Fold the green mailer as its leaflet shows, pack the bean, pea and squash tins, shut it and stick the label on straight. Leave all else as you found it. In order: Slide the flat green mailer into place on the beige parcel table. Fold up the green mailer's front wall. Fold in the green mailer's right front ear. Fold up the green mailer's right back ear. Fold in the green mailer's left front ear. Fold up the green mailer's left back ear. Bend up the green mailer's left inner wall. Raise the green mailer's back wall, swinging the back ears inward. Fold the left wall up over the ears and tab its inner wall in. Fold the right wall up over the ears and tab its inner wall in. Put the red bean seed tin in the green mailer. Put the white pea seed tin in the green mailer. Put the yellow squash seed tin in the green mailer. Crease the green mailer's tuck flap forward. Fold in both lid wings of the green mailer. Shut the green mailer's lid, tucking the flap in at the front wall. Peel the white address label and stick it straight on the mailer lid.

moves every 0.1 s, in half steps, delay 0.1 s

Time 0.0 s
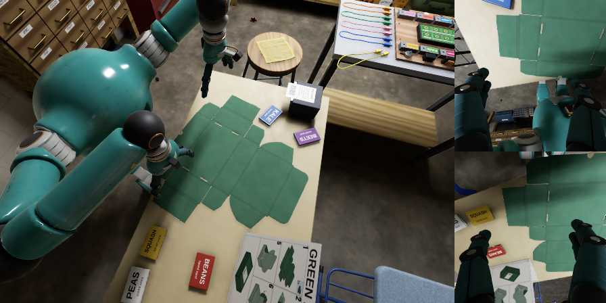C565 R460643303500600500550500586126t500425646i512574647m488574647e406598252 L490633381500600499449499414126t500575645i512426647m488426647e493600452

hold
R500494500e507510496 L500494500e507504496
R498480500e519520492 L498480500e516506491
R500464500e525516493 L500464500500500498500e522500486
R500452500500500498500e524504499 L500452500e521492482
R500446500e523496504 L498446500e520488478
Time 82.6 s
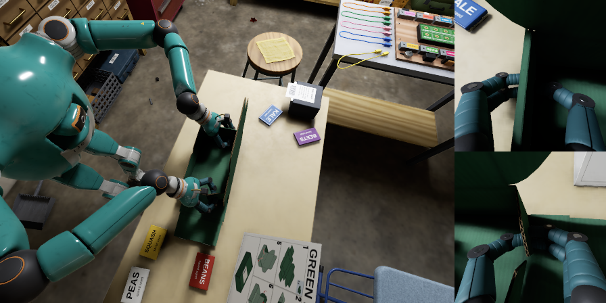C565 R488684294565576498490506401000t500490629i512504630m488507633e405611242 L502685352559579484481494402011t500512628i512484632m488483632e442631432

R505504493 L494508499488514502500
hold
L495506497t500485489i500520487m500522485
Lt500483490i500518490m500519488
Lt500482490i500517491m500518489
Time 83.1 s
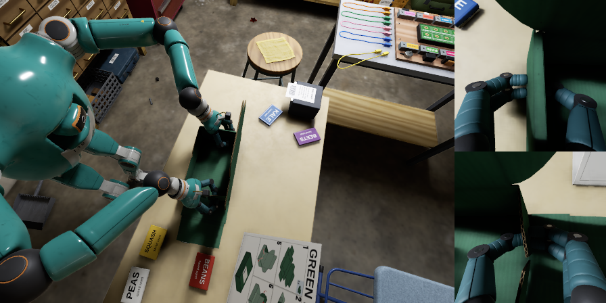C565 R488684293565576498489506401000t500490629i512504630m488506633e405611242 L501686352556579478476490403007t500514628i512490629m488490630e442632434

hold
hold
Rt500519485m500483487
hold
hold
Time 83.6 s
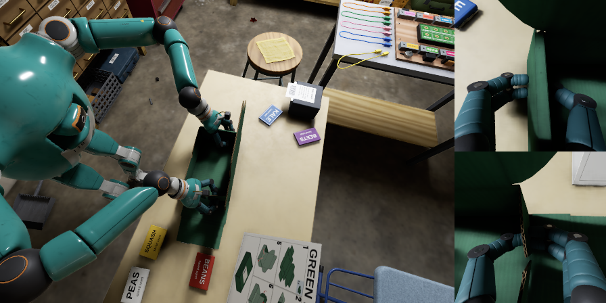C565 R488684293565576498489506401000t500490629i512504630m488505633e405611242 L501686352557579476475489404006t500514629i512491630m488491630e441632435

hold
hold
hold
hold
hold
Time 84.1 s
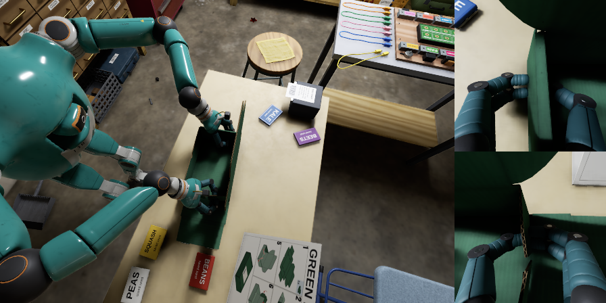C565 R488684293565576498489506401000t500490629i512504630m488505633e405611242 L501686352557579476475489404006t500514629i512491630m488491630e441632435

hold
hold
hold
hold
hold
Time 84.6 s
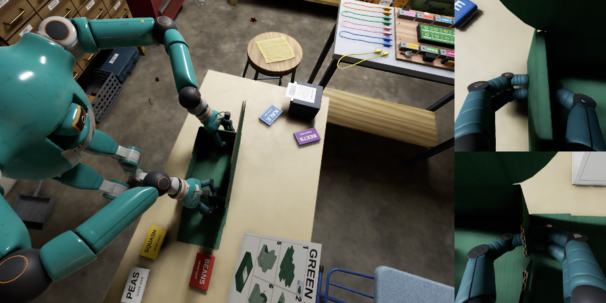C565 R488684293565576498489506401000t500490629i512504630m488505632e405611242 L501686352557579476475489404005t500514628i512492629m488491630e441632435

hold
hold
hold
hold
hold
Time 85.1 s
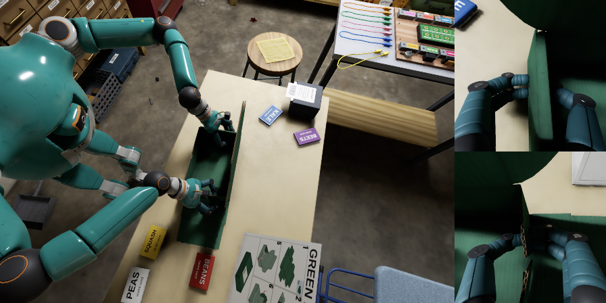C565 R488684293565576498489506401000t500490629i512504630m488505632e405611242 L501686352557579476475489404005t500513628i512492629m488492630e441632435

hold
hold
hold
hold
Rt500520484i500484489m500484488
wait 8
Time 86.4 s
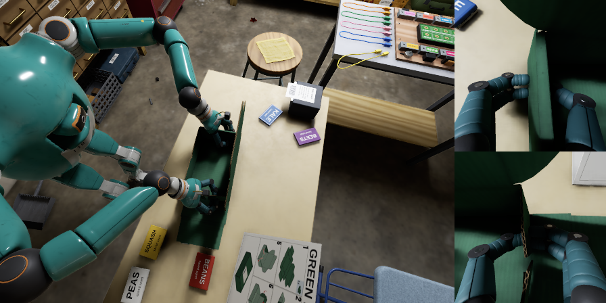C565 R488684293565576498489506401000t500490629i512505630m488505633e405611242 L501686352557579476475489404004t500513629i512492629m488492630e441632435

Li500514492m500517488
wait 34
Lm500517487
hold
hold
hold
hold
hold
R502500500502500502500t500517486i500486492m500486491 L502508500502498502500t500486491i500511494m500514489
R502498500503500505500t500514489i500489494m500489493 L502516500507496503500t500489494i500508497m500512491
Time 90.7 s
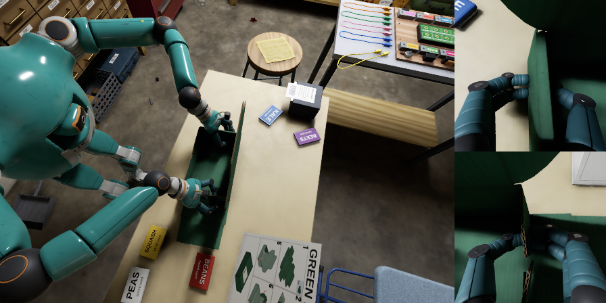C565 R488684293565576498489506401000t500490629i512505630m488505633e405611242 L501686352557579477475489404004t500513629i512492629m488492630e441632434

Rt500511491i500491495m500492494 L502526500509494504500t500492496i500506498m500510493
R502500500501500506500t500510492i500493496m500493495 L504536499511492506500t500494497i500504499m500508494
R504502499502498508500t500509493i500494497m500494495 L504542499513492506500i500505498m500505498
R504498501t500508494m500494496 L504546501513494506500t500495499i500504498m500504499
Ri500495498 L502546502i500503499
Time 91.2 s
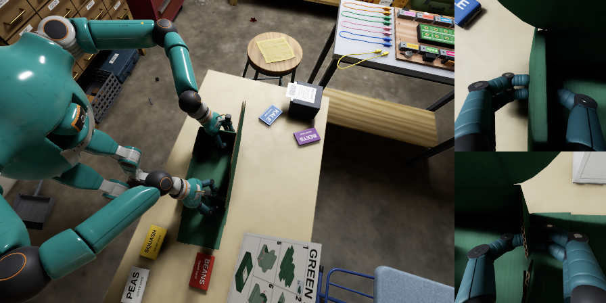C565 R488684293561579498489506401000t500490629i512505630m488506633e406610243 L501687352556581485479496402005t500514626i512492629m488492628e443631430

R504496501502500502500t500507495m500495496 Lt500495500
L504534499m500502500
L504524499t500496500i500502500
Rt500506495i500495498 L504512499
R502498500m500495497 L504504499
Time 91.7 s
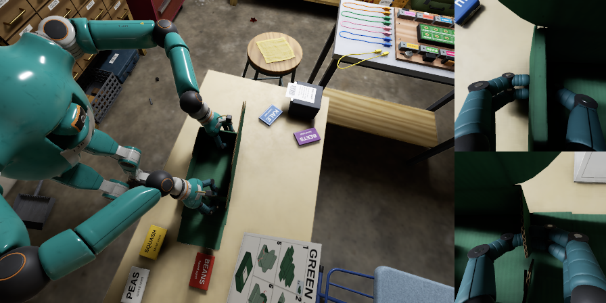C565 R489684293561579499489507401000t500490629i512505631m488507633e406610243 L501687352554583486479497402005t500515627i512492629m488492629e443631430

L504504499
L504504499
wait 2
L504510499
L504518499504496499500
L504526497
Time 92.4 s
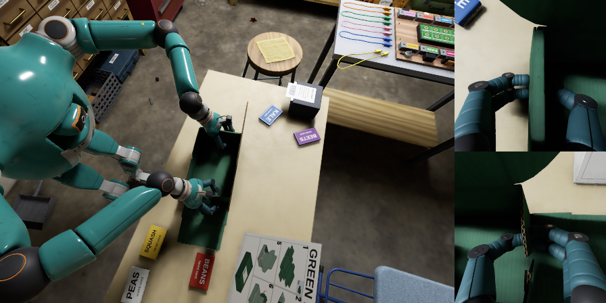C565 R489684293561579499489507401000t500490629i512505631m488506633e406610243 L501687352555583487480498402005t500515627i512492630m488492630e443631429

L504534497
L504540497
L504544497
L504546497505494497500
L504544497505494497500
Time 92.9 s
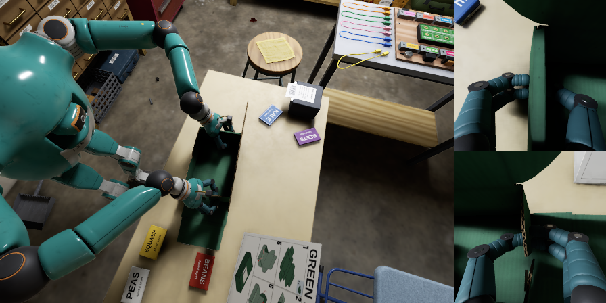C565 R489684293561579499489507401000t500490629i512505631m488507633e406610243 L501687351554583486480497402005t500514627i512492629m488492629e443632429

L504536497
L504524497
L504512497
L504504497
L504502497
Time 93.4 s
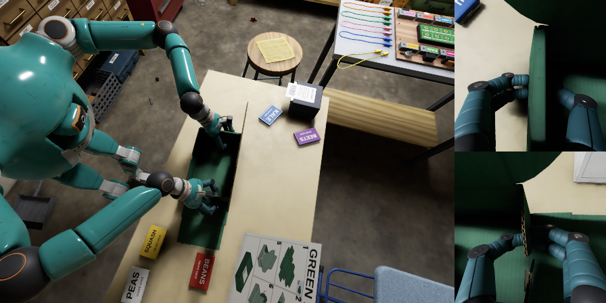C565 R489684293561579499489507401000t500490629i512505631m488506633e405610242 L501687351554583487481497402005t500514627i512492629m488492630e443631428

hold
hold
R500500500497500495500 L504506497
R500502500495502487500 L505508495
R500504502497502482500 L505510495504498497500
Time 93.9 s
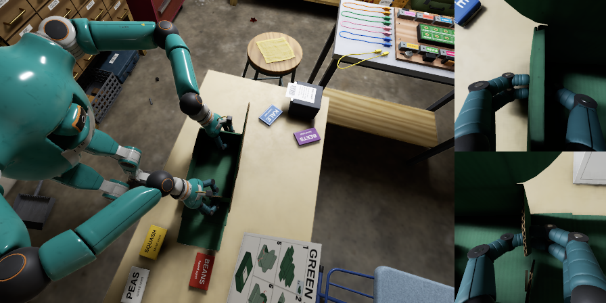C565 R489684293562578498489507401000t500490629i512505631m488506633e405610242 L502687351555583488481498402005t500514628i512492630m488492630e444631428

R500502502498502482500 L505514495
R500502500497502482500i500494497m500497498 L505520497506496499500
R500502500497502482500e500512498 L504528497508494498500
L504534497509492496500
L504540497511492496500
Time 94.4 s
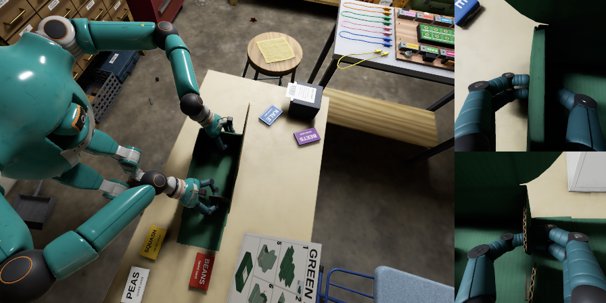C565 R489684293575566494487506401000t500490629i512506632m488506632e405614241 L502687351554583489481499402005t500514627i512492629m488492629e444632427

L504542497
hold
hold
R502504502499498494500 L504542499t500498500i500501500m500501500
R504504499498498492500i500493495m500497499 L504542501t500500501i500501500m500501500
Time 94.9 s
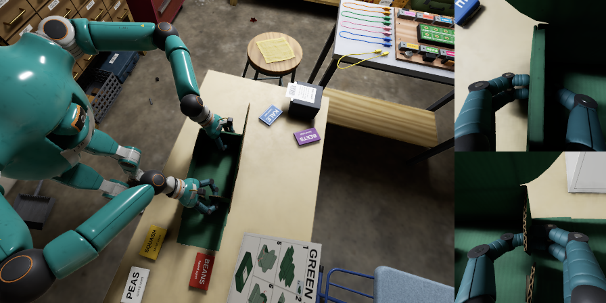C565 R489684293575566494487506401000t500490629i512506632m488506632e405614241 L502687351554584490481500402005t500514627i512493629m488492629e444631426

R504504499498500490500 L502544502t500502500i500498500m500498500
R504506499498500490500 L502546502t500502500i500497500m500497500
R504506499498500492500 L501546504
R502508500 Lt500501500
L503546504
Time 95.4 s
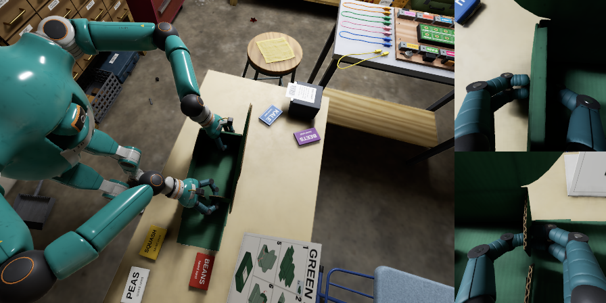C565 R490683293577563494488506401000t500490629i512506632m488506632e405615241 L501688351553585491482500402010t500517628i512490629m488490629e444631426

hold
hold
R502514500
R504518499 L503546504
R504522497 L503548504t500499500
R504524497 L503550504
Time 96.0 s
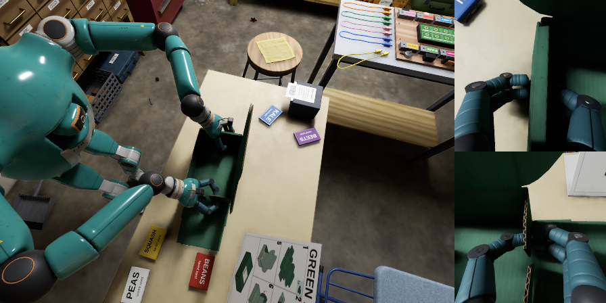C565 R490683293578563494488506401000t500490629i512506631m488506632e405616241 L501688351552585491483501402011t500518628i512490629m488490629e444631425

R504524497
R504520499 L503552504
Lt500499499
hold
Rt500506497i500492495m500498500
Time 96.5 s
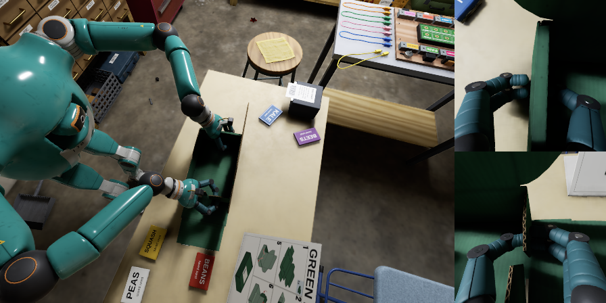C565 R490684293579561494488505401000t500490627i512506630m488506631e405617241 L501688351552585491483501402011t500518627i512490629m488490629e444631425

hold
L505546503504496489500
L502524502503498493500
L502502500504500497500t500498500
L504494499509498494500
L504494499516498489500
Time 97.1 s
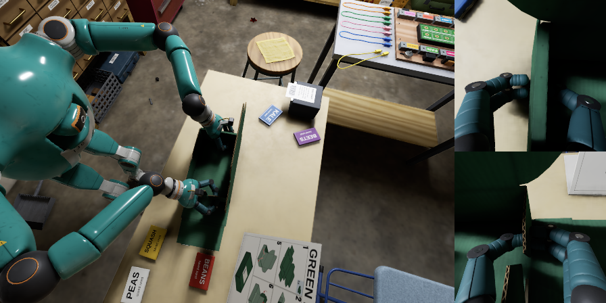C565 R490685293579561494488506401000t500490627i512506630m488506632e405617241 L501688351549587492482501402011t500518628i512490629m488490629e444631425

L502494500520500490500
L502496498521500492500t500499499
L502500500513498495500
hold
hold
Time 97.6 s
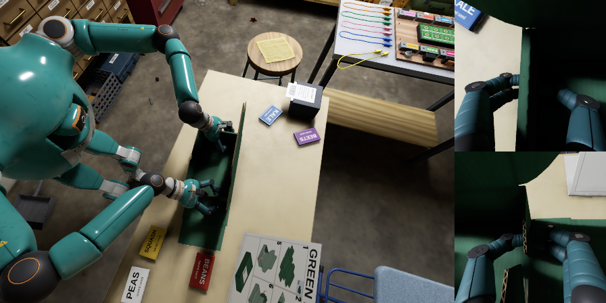C565 R490685293579561494488505401000t500490627i512505630m488506632e405617241 L501687351554584504483516403011t500517628i512489629m488490629e446629419

hold
L500510502
L501518504
L501528504t500500499
L501538504
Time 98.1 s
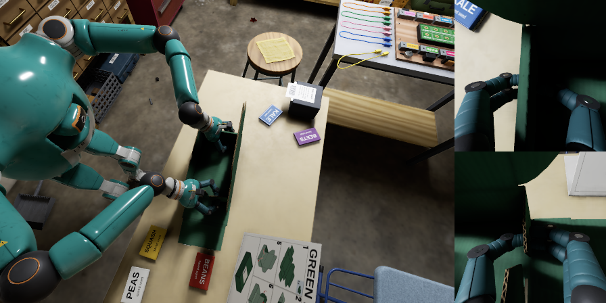C565 R490685293579561494488505401000t500490627i512505630m488506632e405617241 L501688351554584504483516403010t500517627i512489629m488490629e445630419

L501544504
L501550506
L504550507t500498501
L504552507i500502500
Lt500498501
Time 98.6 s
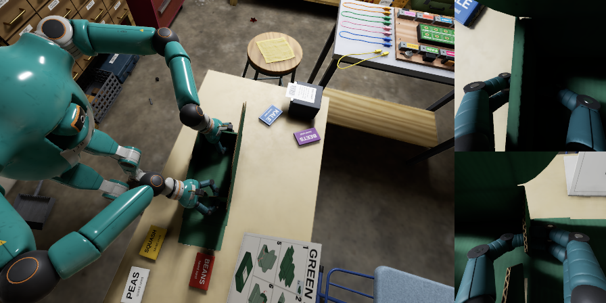C565 R490685293579561494488505401000t500490628i512505630m488506632e405617241 L501689351552585505483516403010t500515626i512488630m488488629e445631418

L504552509t500499502
Li500504499m500502501
Lm500503501
L502546510t500498504i500501500m500498502
L501526506500500500500t500497504i500500501
L503502504498500498500t500500504i500500501
L509490504486500491500t500502502i500502500m500500501
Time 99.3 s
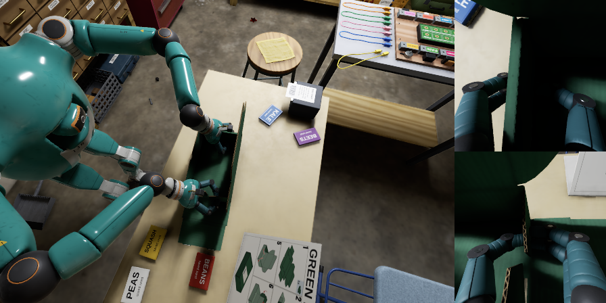C565 R490685293579561494488506401000t500490627i512505630m488506632e405617241 L501689350551586505484515402009t500512628i512486631m488486630e446630418

L515484505477500484500t500500499i500504498m500502499
L513492504479500488500
L507506503t500496497i500504498m500503499
L503518504t500497499i500503499
L504530507e497506507
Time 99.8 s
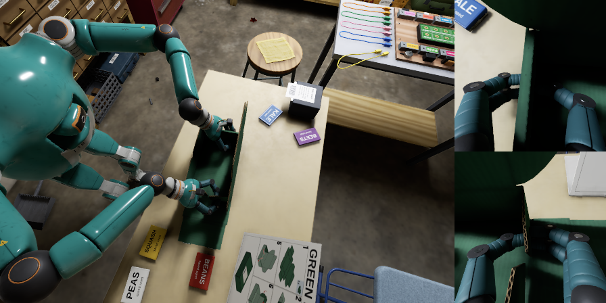C565 R490685293579561494488505401000t500490628i512505630m488506632e405617241 L503687351557582496486505401009t500513628i512487631m488487630e445631423

L504540509
L504548511i500504499
L502554512i500504499
L503556514
L505558513
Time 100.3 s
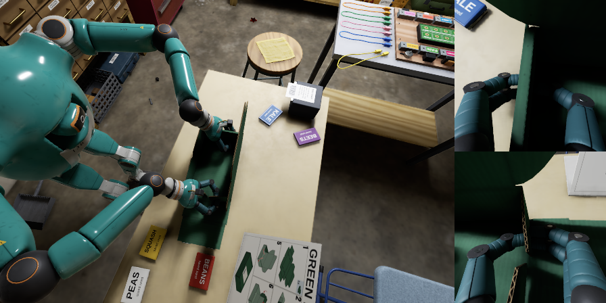C565 R490685293579561494488506401000t500490628i512505630m488506632e405617241 L503688351556583497486506401008t500512628i512487630m488486630e445631422

hold
hold
hold
R506512499501500504500i500492495m500496498 L503524505497502496500t500498499i500505498m500505499
R506512501501500506500 L500496502500500498500t500497499i500506498
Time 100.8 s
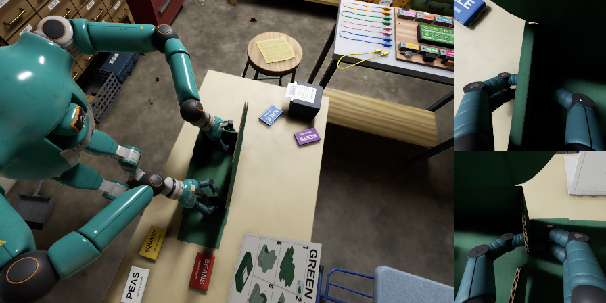C565 R490685293579561494488506401000t500490627i512505630m488506632e405617241 L502688351554584499487507401007t500512628i512487630m488487630e445630421

R506510501501500506500 L504490499493506495500m500506498
R504508501501500506500 L505490497486512493500t500496499i500506498
R502508502499500506500 L504494499486512493500t500498499
R502508502499500506500m500496499 L502494500487512494500t500498498i500508495m500507496
hold
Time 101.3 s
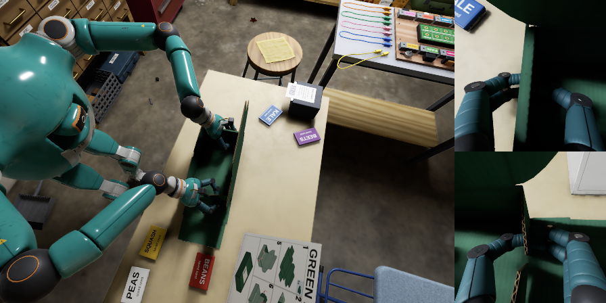C565 R491685294576564495488506401000t500490627i512505629m488506632e405616242 L503687351556583493483503401006t500510628i512487632m488486632e444630425

hold
Lt500498499
hold
R500510500t500507497i500491495m500495498 Li500510493m500509494
R500508500t500508496i500490494 L500508498t500497499i500511493m500510494
R502506502m500494497 L500516500
R502502502 L498524502
